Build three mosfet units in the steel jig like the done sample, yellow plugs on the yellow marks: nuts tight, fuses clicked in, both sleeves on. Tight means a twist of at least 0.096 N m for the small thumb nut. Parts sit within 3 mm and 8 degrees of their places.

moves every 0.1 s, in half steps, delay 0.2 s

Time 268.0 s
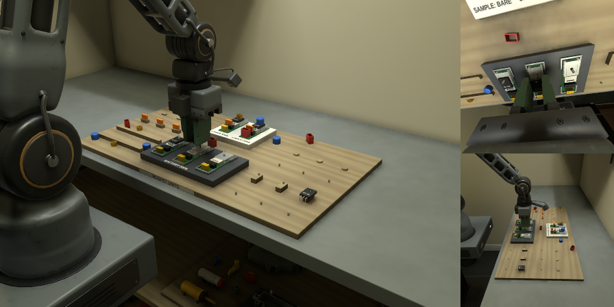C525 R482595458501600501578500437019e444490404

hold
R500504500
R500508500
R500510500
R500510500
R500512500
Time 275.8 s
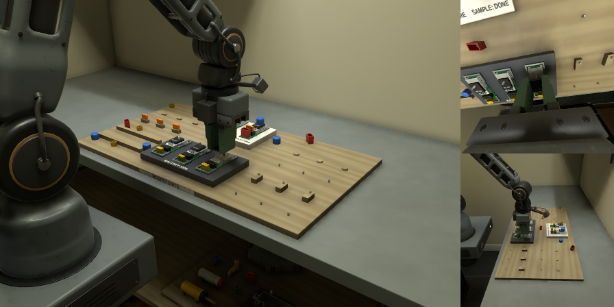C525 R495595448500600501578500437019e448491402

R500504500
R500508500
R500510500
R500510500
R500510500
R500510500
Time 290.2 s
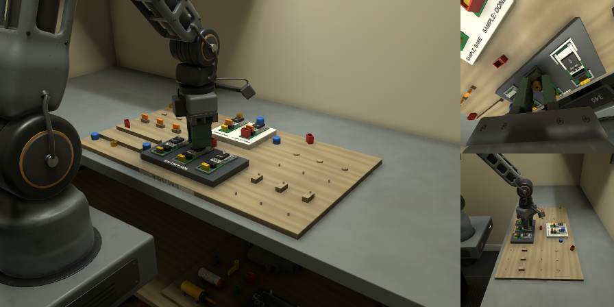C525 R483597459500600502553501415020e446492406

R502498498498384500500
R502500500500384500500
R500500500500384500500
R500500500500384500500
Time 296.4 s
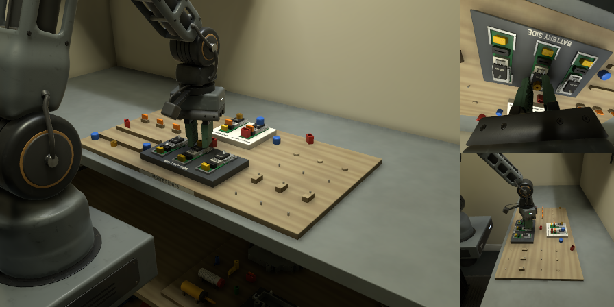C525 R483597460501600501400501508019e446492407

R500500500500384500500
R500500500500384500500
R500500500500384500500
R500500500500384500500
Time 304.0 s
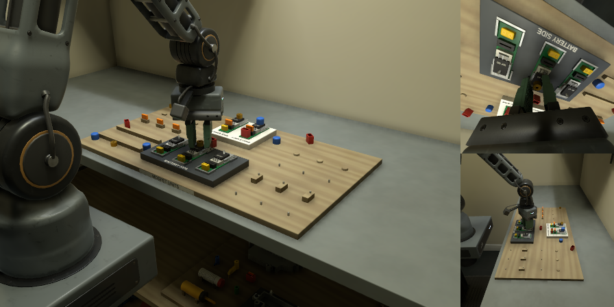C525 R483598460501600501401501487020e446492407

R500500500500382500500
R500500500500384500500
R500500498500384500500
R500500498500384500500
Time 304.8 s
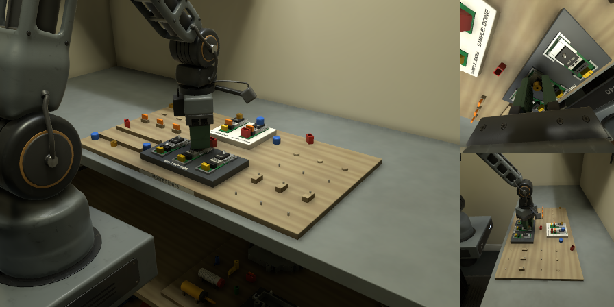C525 R483597459501600501533501406020e446492407

R500500498500384500500
R500500500500384500500
R500500500498384500500
R502500500498386500500
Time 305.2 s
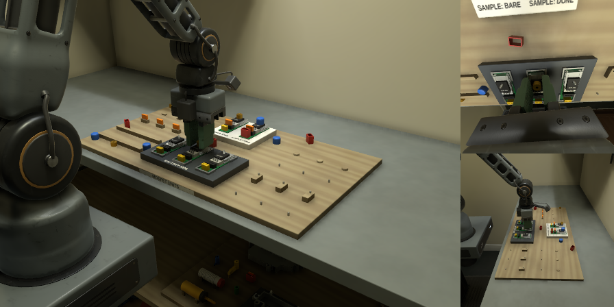C525 R483597459500600502594500467020e446492406

R502500500500384500500
R500500500500384500500
R500500500500384500500
R500500500500384500500
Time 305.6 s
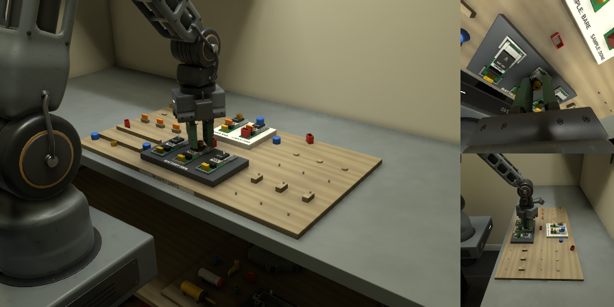C525 R483597459500600501585499552020e446492407

R502500500500384500500
R500500500500384500500
R500500500500384500500
R500500502500386500500
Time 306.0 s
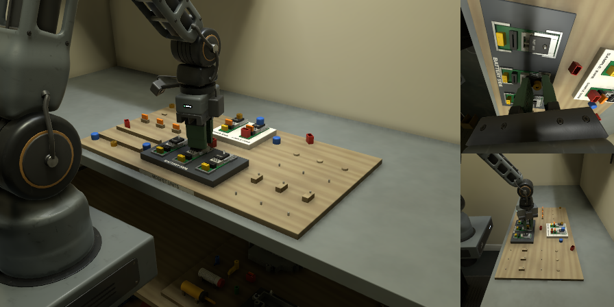C525 R484598459500600501513499599020e446492407

R500500502500406500500
R500500500500430500480
R500500500500460500500
hold
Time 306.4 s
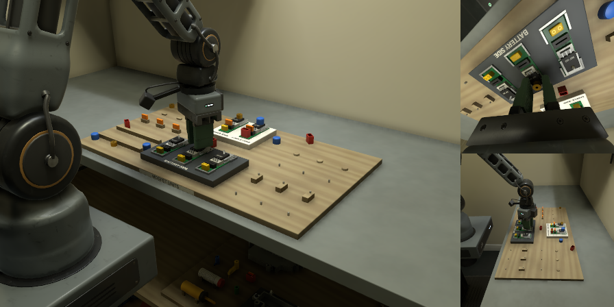C525 R483598459500600500440500580020e446492407

hold
hold
hold
R500500500500504500500
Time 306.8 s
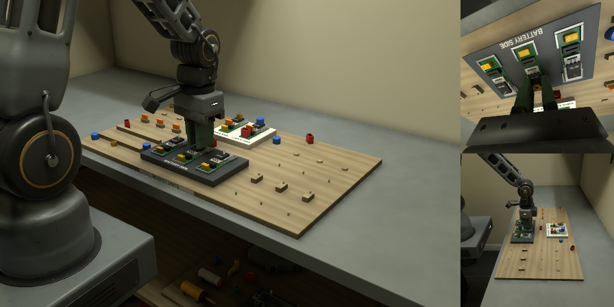C525 R483598460500600500432500573013e446492407

R500500498500530500500
R500500498500560500500
R500500500500588500500
R500500500500606500500
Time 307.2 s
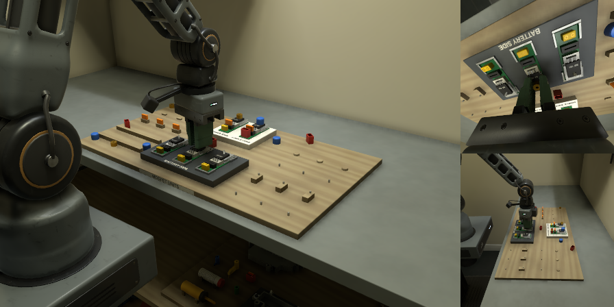C525 R483598459500600500444500583012e446492407

R500500500500614500500
R500500500500616500500
R500500500500616500500
R500500500500616500500
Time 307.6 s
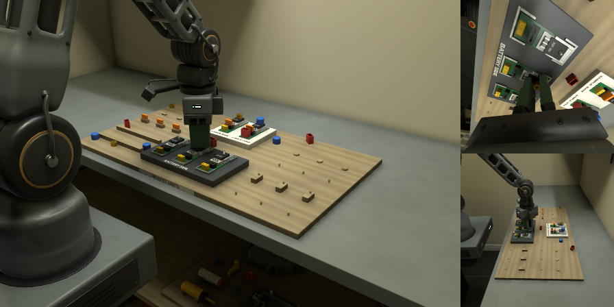C525 R483598459500600501522499598012e446492407

R500500500500616500500
R498500500500616500500
R498500500500616500500
R500500500500616500500
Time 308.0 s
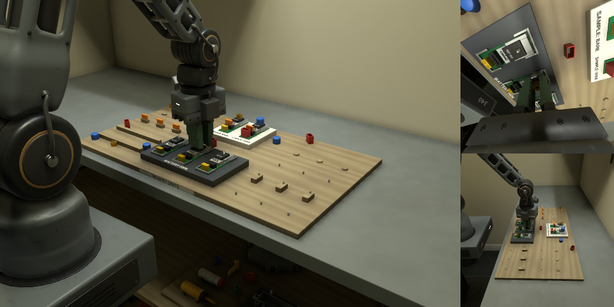C525 R483598459500600501589500545012e446492407

R500500500500616500500
R500500500500616500500
R500500500502616500500
R500500500502616500500
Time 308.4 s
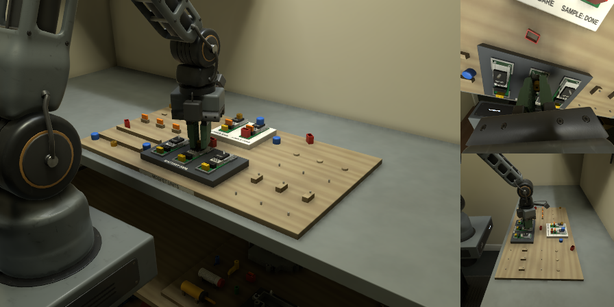C525 R483598459500600501591500459012e446492407

R500500500500616500500
R500500502500616500500
R500500502500616500500
R500500500500616500500
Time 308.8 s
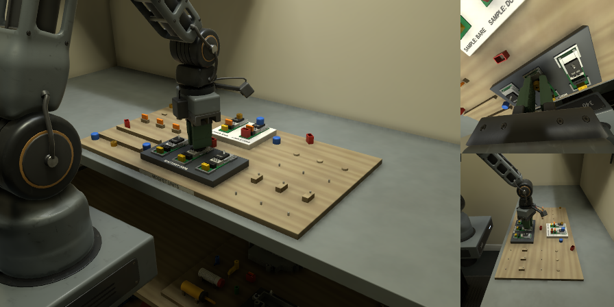C525 R483598459501600501526501403012e446492407

R500500500500616500500
R500500500500618500500
R502500500500616500500
R502500500502616500500
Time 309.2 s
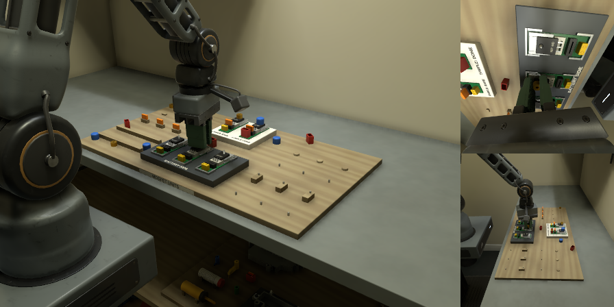C525 R483598459501600501441501419012e446492407

R502500500500616500500
R502500500500614500500
R500500500500594498500
R500500500500570500500
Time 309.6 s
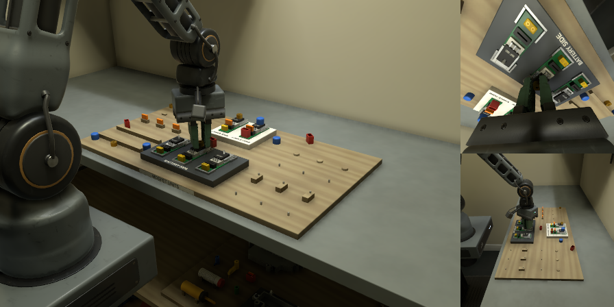C525 R483598460500600501400500495012e446492407

R500500500500540500500
hold
hold
hold
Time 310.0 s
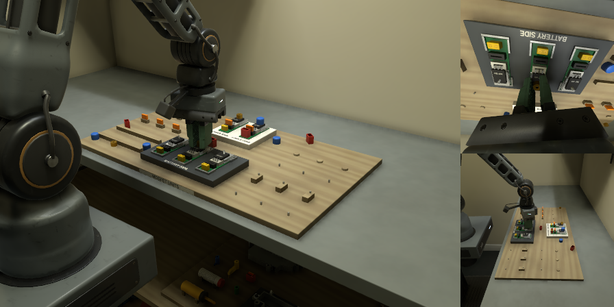C525 R483598460501600501408500539012e446492407

R500500500500500500510
R500500500500500500507
hold
hold
hold
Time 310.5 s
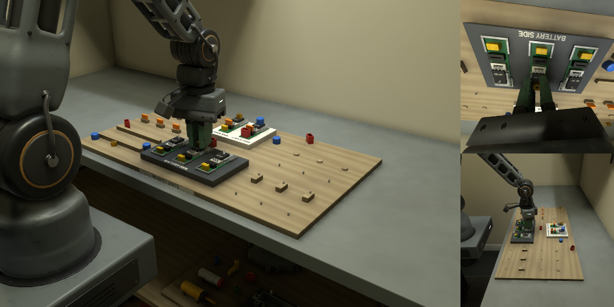C525 R483598460501600500408501539018e446492407

hold
R500500500500484500500
R500500500500456500500
R500500500500426500500
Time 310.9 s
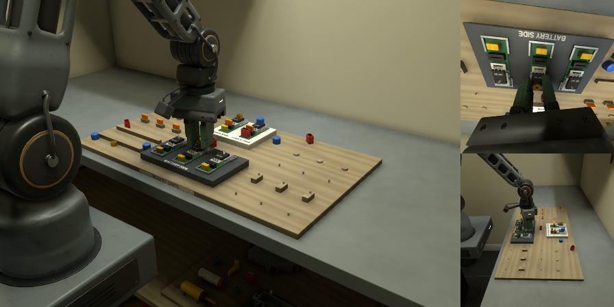C525 R483598460501600501407501537019e446492407

R500500500500402500500
R500498500500390500500
R500498500500384500500
R498500500500384500500
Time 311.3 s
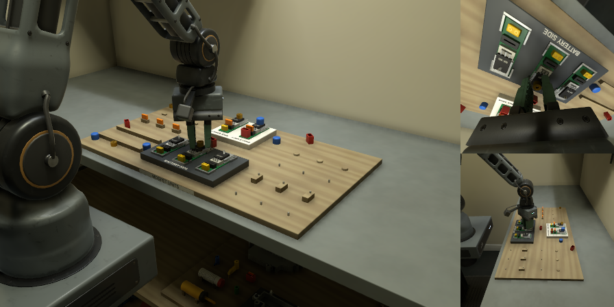C525 R483598460501600501401501487019e446492407

R498500498500384500500
R500500498500384500500
R500500500500384500500
R500500500498384500500
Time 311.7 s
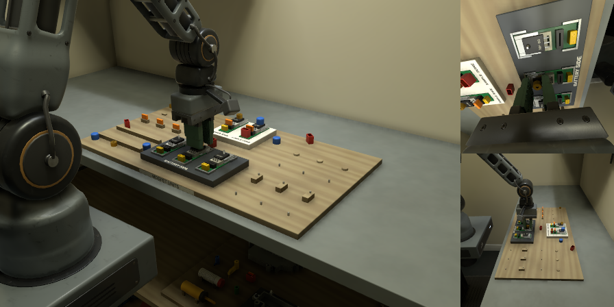C525 R483598459501600501457502410019e446492407

R500500500498382500500
R500500500500384500500
R500500498500384500500
R500500498500384500500
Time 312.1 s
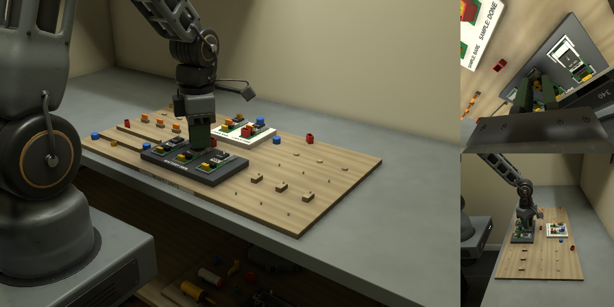C525 R483598459501600501544501410019e446492407

R500500500500384500500
R500500500500384500500
R500500500500382500500
R502500500500384500500
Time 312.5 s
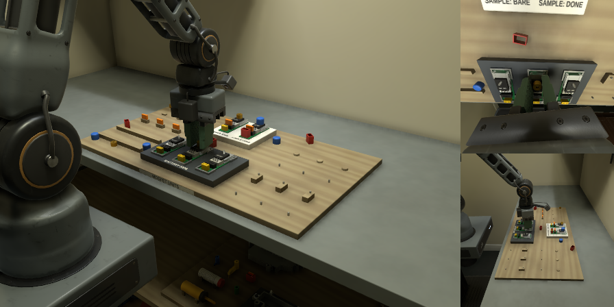C525 R483598459500600501597500477019e446492407

R502500500500384500500
R500500500500384498500
R500500500500384498500
R500500500498384500500
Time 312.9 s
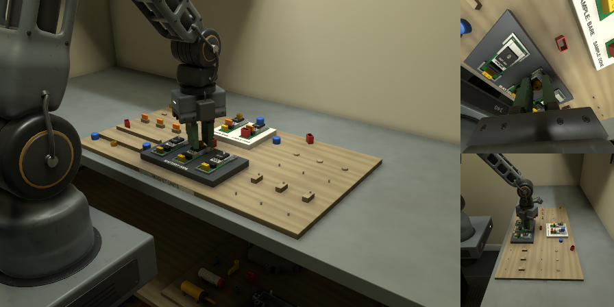C525 R483598459500600501586500552019e446492407

R502500500498384500500
R502500500500384500500
R500498500500384500500
R500498500500396500500
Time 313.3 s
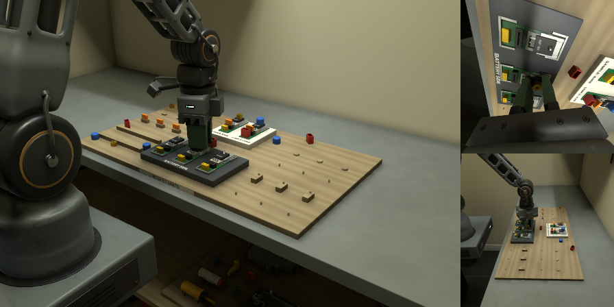C525 R483598459500600500503500600019e446492407

R500500502500416500500
R500500500500444500481
R500500500500476500500
hold
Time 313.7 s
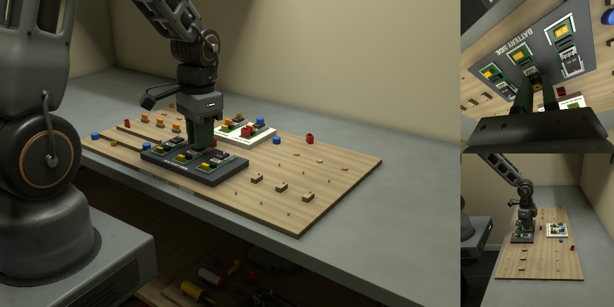C525 R483598459501600500436500577019e446492407

R500500500500500500500
hold
hold
R500500500500514500500
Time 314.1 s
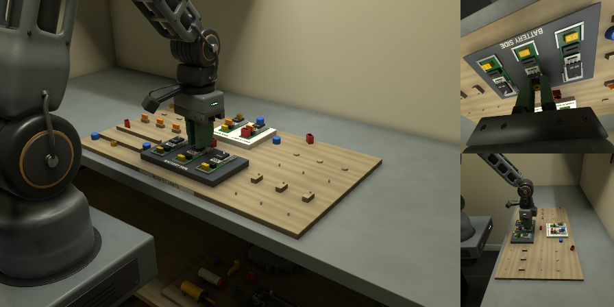C525 R483598459501600500432500573013e446492407

R500502500500538500500
R500502500500564500500
R500502500500586500500
R500502500500596500500
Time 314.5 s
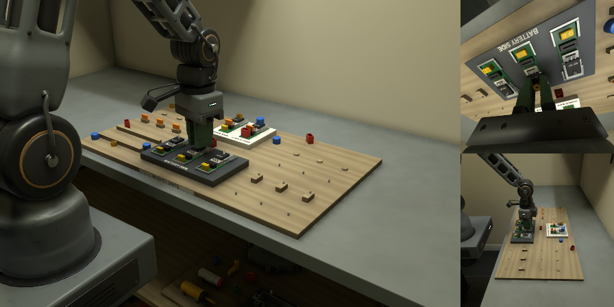C525 R483598459501600500448500585013e446492407

R500502500502598500500
R500502500502600500500
R500502500500600500500
R500502500500600500500
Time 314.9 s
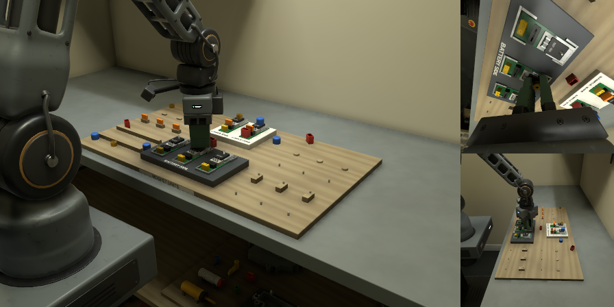C525 R483598459500600501518499598013e446492407

R500502500500600500500
R500502500500600500500
R500502500500600500500
R498500500500590500500
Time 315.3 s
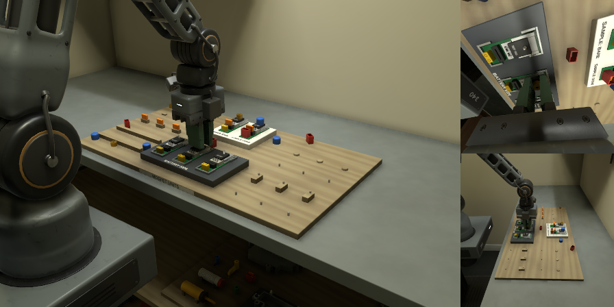C525 R483598459500600501581499559013e446492407

R498500500502572500500
R500500500502548500500
R500500500500522500500
hold
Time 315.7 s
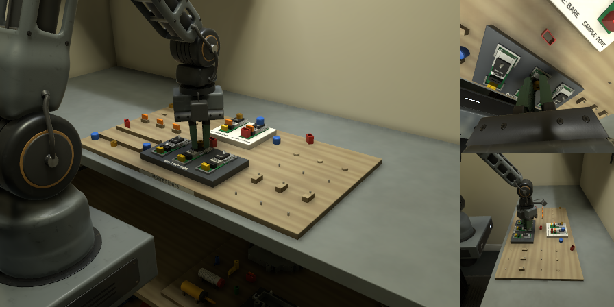C525 R483598459501600501600499506012e446492407

hold
R500500500500524500500
R500500500500542500500
R500500500500530500500
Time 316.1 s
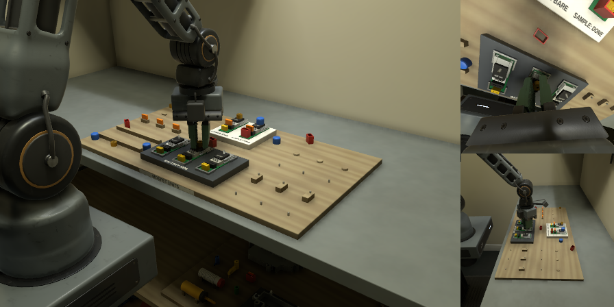C525 R483598459501600501600499494012e446492407

hold
hold
R500500500500502500510
R500500500500502500507
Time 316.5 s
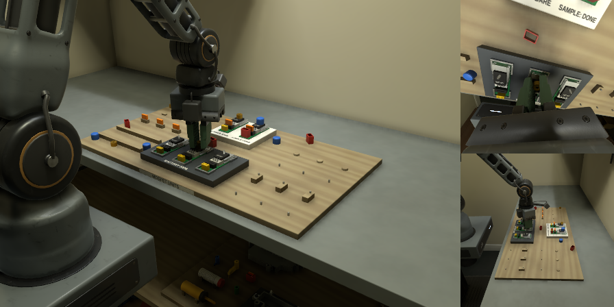C525 R483598459501600501597499477012e446492407

hold
hold
hold
hold
hold
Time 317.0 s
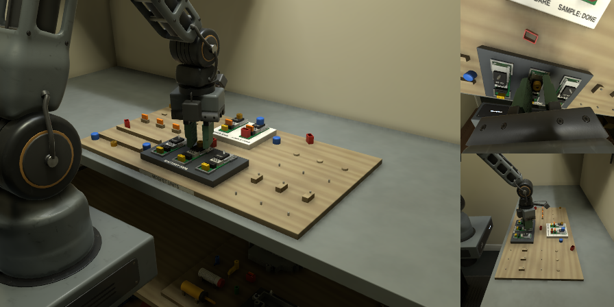C525 R483598459501600501597499476019e446492407

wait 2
R500480500
R500462502
R495470515500494500500
R490490537500486502503
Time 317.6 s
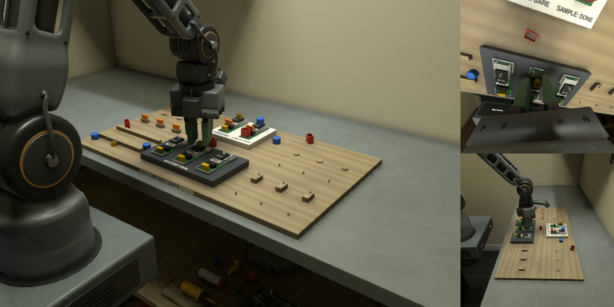C525 R483593459501600501597499476019e444491404

R481500570500474502500
R471500596500462500500
R466500611500460500500
R465500615500460500500
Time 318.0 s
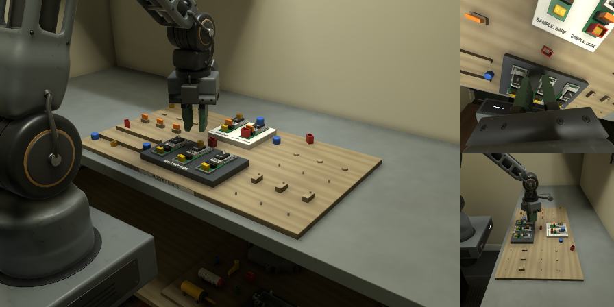C525 R479592474500600501600500495019e445493412

R464500617500460500500
R464500617502464500500
R466502618502466500500
R466502618502466500500
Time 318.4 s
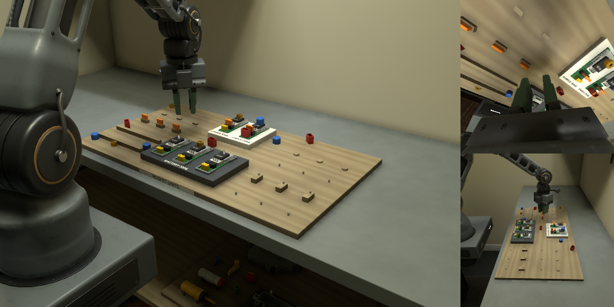C525 R470592499500600500597500524022e446502428

R464504617500466500500
R465508615500468500500
R469522606502474500500
R474532591502478500500
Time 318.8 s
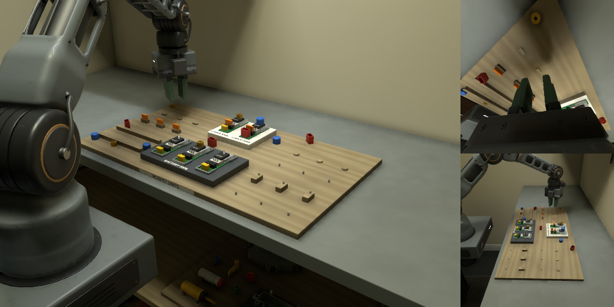C525 R463592521500600500589500546022e445513441

R482530562502484500500
R490520537502490500500
R496508518
hold
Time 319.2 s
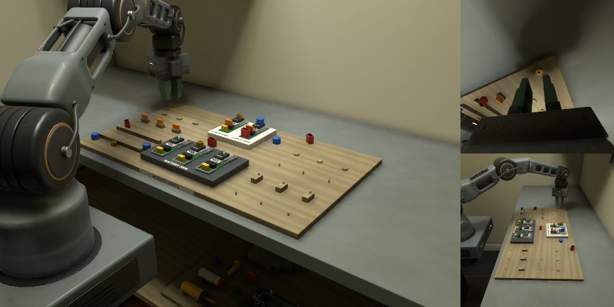C525 R458599539500600500581500559022e443535456

hold
hold
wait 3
R502516500
R502532500
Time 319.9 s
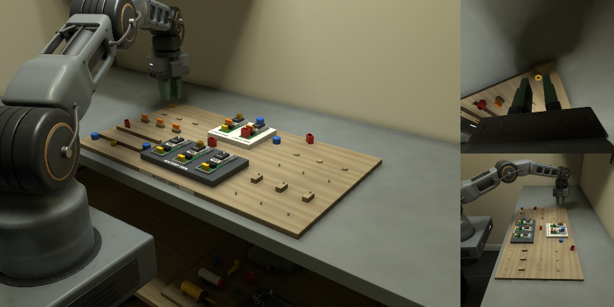C525 R457599540500600501581500559022e443536456

R502532500
R502518500
R500510500
hold
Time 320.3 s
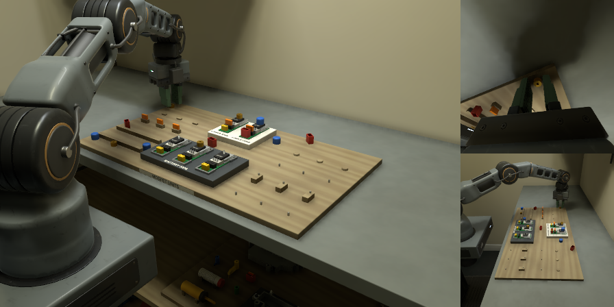C525 R458604540500600501581500559022e444539457

R500502500
R500500500500500500478
hold
hold
hold
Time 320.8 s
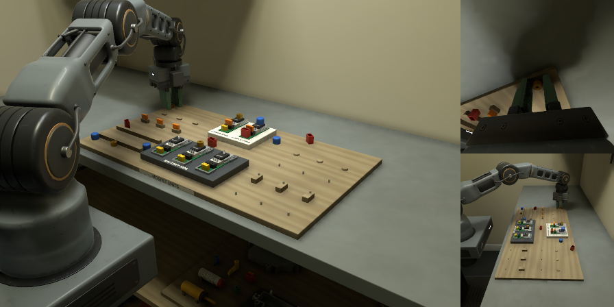C525 R458605540500600501581500559022e444539457

hold
hold
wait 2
R500478500
R500456498500498500500
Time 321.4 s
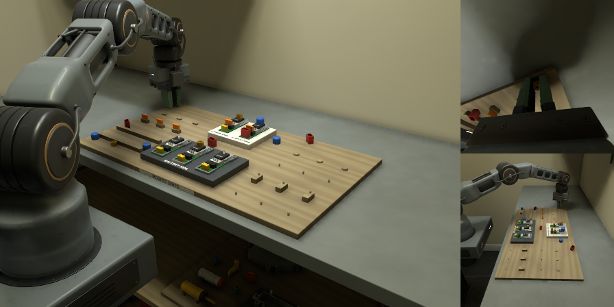C525 R458605540500600501581500559012e444539457

R504442482500488500500
R508442465500472500500
R512460435500450500500
R516486407498430500500
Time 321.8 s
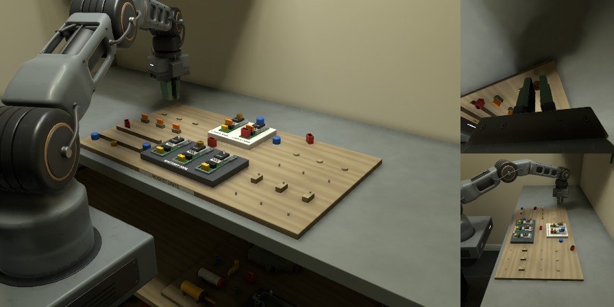C525 R458596537500600501576499565012e444530453

R518498389498418500500
R520500381498410500500
R521500378498408500500
R522500378498410500500
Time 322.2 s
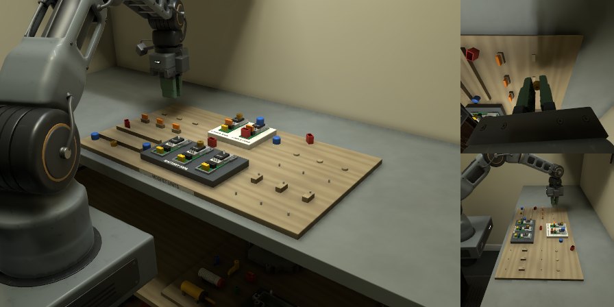C525 R462593517500600501531499595012e444509437

R523500376498410500500
R521500378498412500500
R518502387498420500500
R517502403498432500500
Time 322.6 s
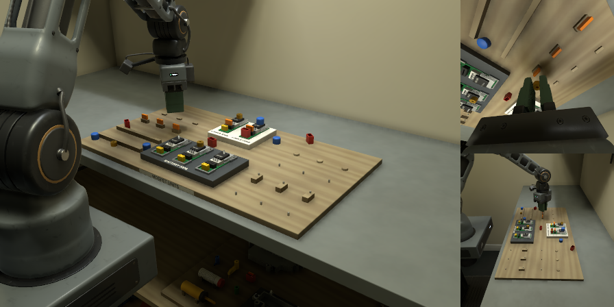C525 R467593490501600501463499593012e443496419

R513500429498450502500
R508500455498470502500
R505506479498486500500
R501512494
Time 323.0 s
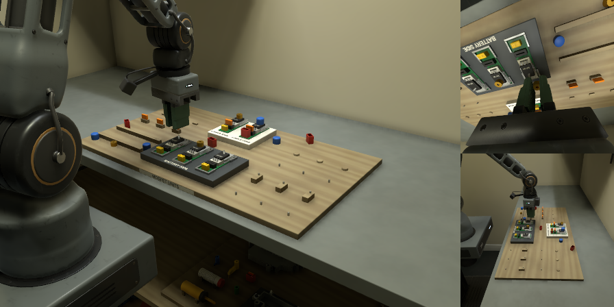C525 R471593471500600501426500567012e442491409

R500510500
hold
hold
hold
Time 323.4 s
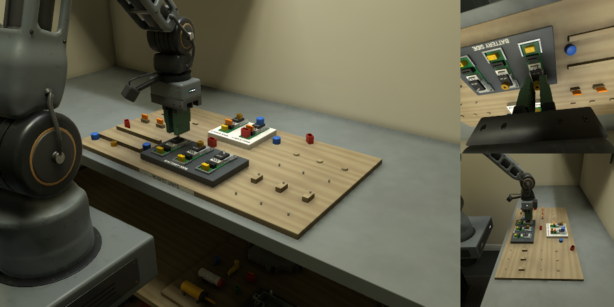C525 R471594469501600500424500565012e442492409

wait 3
R500506500
R502510500
R502510500
R500506500
R500506500
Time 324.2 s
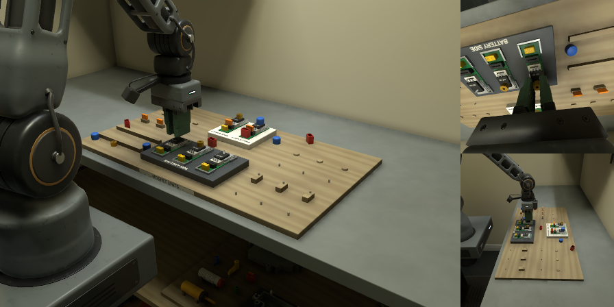C525 R471596469501600500424500565012e443492410

R500506500
hold
hold
R500502500502528500500
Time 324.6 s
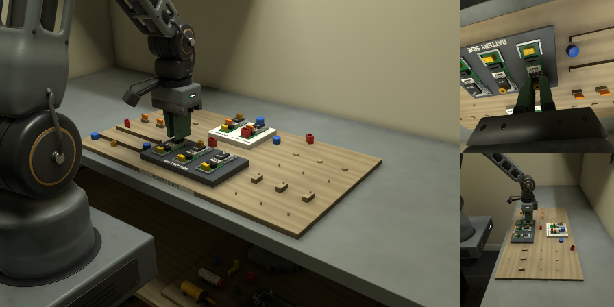C525 R471597469501600500424500565012e443492411

R500502500502560500500
R500502500500588500500
R500502500500608500500
R500502500500616500500
